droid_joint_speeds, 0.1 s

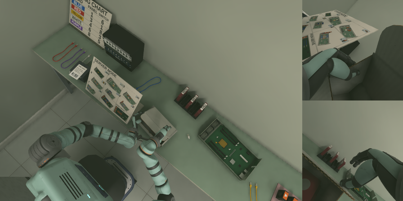R joints 41 26 -46 116 24 -109 98, 513 -80 1092, 50 -4 -87, 86 -8 50, 48, tips 13 7 104, 18 68 105, 3 68 105. L joints 34 15 -65 74 87 106 -20, 538 99 982, 97 -21 7, -21 -98 -6, 0, tips 14 -33 104, 18 -42 104, 3 -44 105. Torso joints 369. Base. Camera 197 -113 2149, 35 19 -92, 67 -73 10

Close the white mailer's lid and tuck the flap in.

[0.17, -0.16, 0.07, -0.17, 0.07, -0.07, -0.06, 0.40, 0.000, 0.000, 0.000, 0.000, 0.000, 0.000, 0.000, 0.000, 0.000, 0.00, 0.00, 0.00, 0.00, 0.00, 0.00, 0.00, 1.00, 0.000, 0.000, 0.000, 0.000, 0.000, 0.000, 0.000, 0.000, 0.000, 0.000, 0.000, 0.000, 0.00]
